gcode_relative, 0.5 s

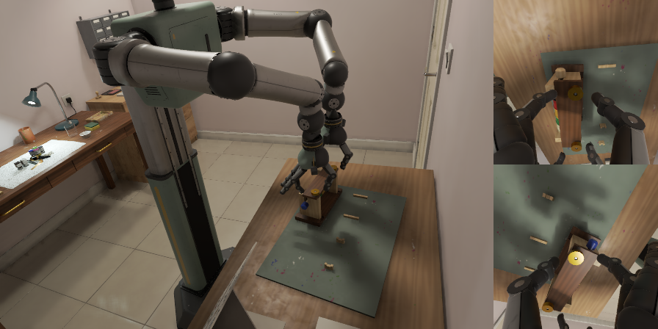R 501 -5 142, 1 0 -100, -90 -44 -1, 58, tips 0 -34 145, 23 102 129, 0 42 147, -23 99 132. L 512 151 143, 0 1 -100, 99 -16 0, 54, tips 0 34 145, 23 -102 129, 0 -37 147, -23 -102 129. Base. Camera 814 -811 762, -49 71 -51, 86 49 -15

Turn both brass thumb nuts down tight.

T1 G91 G1 X-15.3 Y-42.1 Z72.5 A0.0 B0.0 C0.0 S50.1
T1 M100 (middle) 0.0 -6.5 -0.4
T1 M100 (ring) 0.0 1.0 -0.9
T2 G91 G1 X-8.7 Y43.9 Z71.6 A0.0 B0.0 C0.0 S49.6
T2 M100 (index) 0.0 -0.7 -1.0
T2 M100 (middle) 0.0 1.1 -0.2
